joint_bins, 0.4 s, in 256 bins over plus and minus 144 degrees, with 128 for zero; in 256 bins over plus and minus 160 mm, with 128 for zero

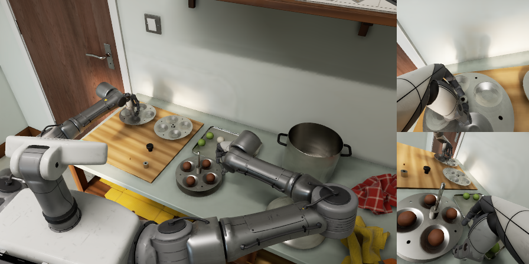R joints 64 82 -72 128 68 -43 44, 583 -242 899, -7 13 -99, 87 49 0, 30, tips 13 19 134, 16 83 136, 7 47 80, -11 44 71. L joints 62 35 -42 56 56 -55 39, 889 257 845, 4 -33 -94, -99 -13 0, 6, tips 17 -35 122, 18 -66 123, 7 -47 70, -11 -45 62. Torso joints 625. Base. Camera -237 -385 1768, 74 21 -64, 27 -96 -1

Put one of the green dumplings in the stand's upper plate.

127 125 128 117 124 128 135 75 128 128 128 128 128 128 128 128 128 128 128 128 128 128 128 128 128 128 128 0 128 128 128 128 128 128 128 128 127 128 128 128 131 128 128 128
